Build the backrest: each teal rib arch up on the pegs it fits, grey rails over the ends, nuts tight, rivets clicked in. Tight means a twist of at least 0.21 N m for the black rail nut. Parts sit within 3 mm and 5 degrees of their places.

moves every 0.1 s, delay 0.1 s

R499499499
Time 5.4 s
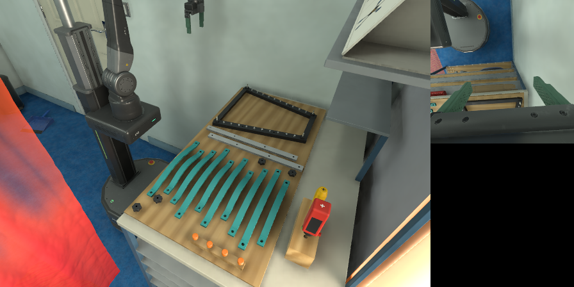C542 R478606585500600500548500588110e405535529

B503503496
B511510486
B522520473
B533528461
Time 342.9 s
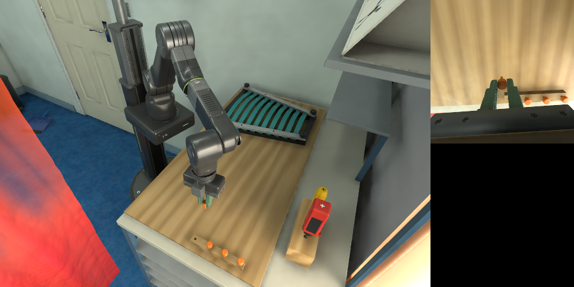C542 R497664367501600500591499458016e472564449

R517499555501489500500
R517499555500489500500
R517499555500489500500
R517499555500489500500
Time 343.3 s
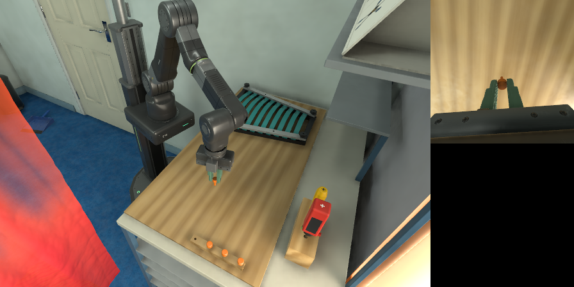C542 R505664390500600500597500474016e474554463

R517500555500489500500
R518499555501489500500
R517499554501489500500
R517499554500489500500
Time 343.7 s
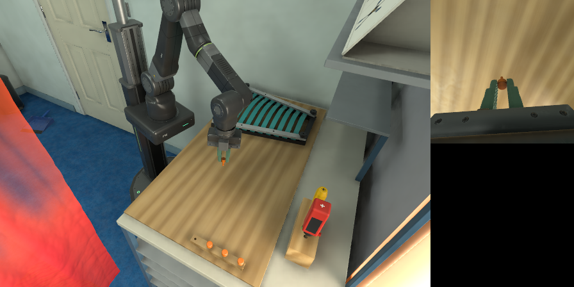C542 R513664413500600500600500490016e474548477

R517500555500489500500
R517499555501488500500
R517499554501488500500
R517499554501489500500
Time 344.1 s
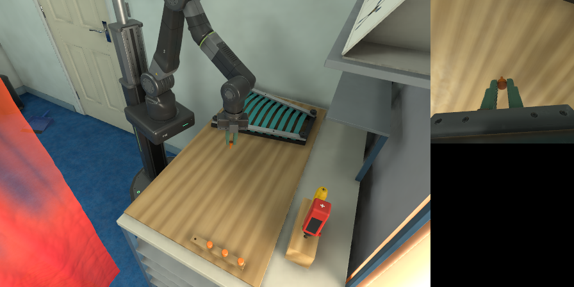C542 R521664436500600500600500508016e474544489

R517500554500489499500
R516500554500489499500
R516499554501489500500
R516499551501490500500
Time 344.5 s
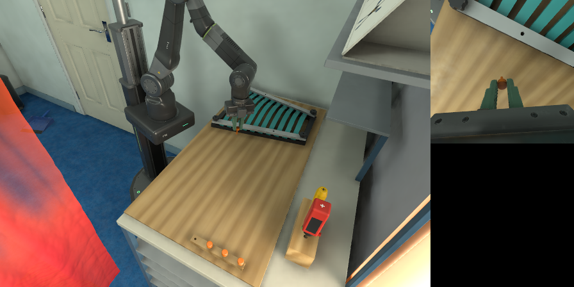C542 R528664460500600499597500524016e474542500

R514500544501491500500
R509504530501494500500
R505507516500497499500
R502506506500499499500
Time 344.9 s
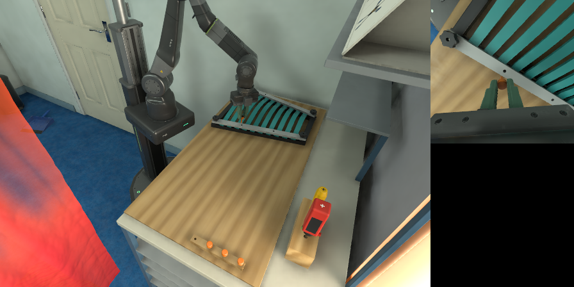C542 R534666476499600500594501535016e476542506

hold
hold
hold
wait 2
R498500498
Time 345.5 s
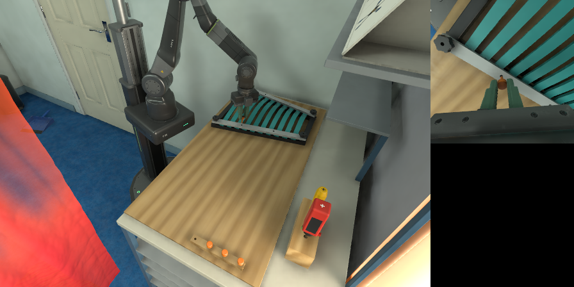C542 R534667477500600500594500535016e476542506

hold
hold
hold
hold
R499501500
